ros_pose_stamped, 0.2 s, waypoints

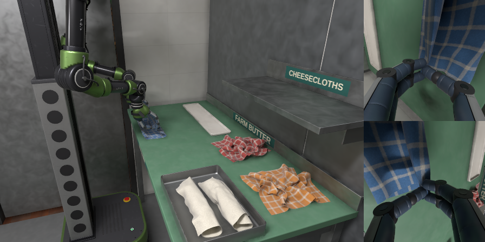R 333 -74 861, 62 0 -79, 79 0 62, 0, tips 0 -5 142, 12 5 144, -12 6 145. L 330 184 860, 62 1 -79, -79 -1 -62, 0, tips 0 4 142, 12 -5 145, -12 -5 145. Base. Camera 104 -1257 1393, 28 88 -39, 95 -31 -1
right_pose: {position: {x: 0.3331, y: -0.0741, z: 0.8608}, orientation: {x: 0.667, y: 0.669, z: 0.231, w: 0.231}}
right_gripper: {position: 0.0000}
right_thumb: {thumb_x: 0.0000, thumb_y: -0.0049, thumb_z: 0.1415}
right_index: {index_x: 0.0115, index_y: 0.0055, index_z: 0.1444}
right_middle: {middle_x: -0.0115, middle_y: 0.0059, middle_z: 0.1448}
left_pose: {position: {x: 0.3302, y: 0.1843, z: 0.8601}, orientation: {x: -0.671, y: 0.666, z: -0.230, w: 0.233}}
left_gripper: {position: 0.0000}
left_thumb: {thumb_x: 0.0000, thumb_y: 0.0043, thumb_z: 0.1418}
left_index: {index_x: 0.0115, index_y: -0.0053, index_z: 0.1450}
left_middle: {middle_x: -0.0115, middle_y: -0.0049, middle_z: 0.1448}
base: {forward: 0.0000, left: 0.0000, turn_left: 0.000}

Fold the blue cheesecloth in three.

right_pose: {position: {x: 0.3133, y: -0.0736, z: 0.8453}, orientation: {x: 0.652, y: 0.659, z: 0.266, w: 0.264}}
right_thumb: {thumb_x: 0.0000, thumb_y: 0.0072, thumb_z: 0.1353}
right_index: {index_x: 0.0115, index_y: -0.0048, index_z: 0.1400}
right_middle: {middle_x: -0.0115, middle_y: -0.0056, middle_z: 0.1395}
left_pose: {position: {x: 0.3100, y: 0.1839, z: 0.8456}, orientation: {x: -0.658, y: 0.653, z: -0.263, w: 0.267}}
left_thumb: {thumb_x: 0.0000, thumb_y: -0.0071, thumb_z: 0.1359}
left_index: {index_x: 0.0115, index_y: 0.0069, index_z: 0.1398}
left_middle: {middle_x: -0.0115, middle_y: 0.0063, middle_z: 0.1396}
base: {forward: 0.0000, left: 0.0006, turn_left: 0.001}
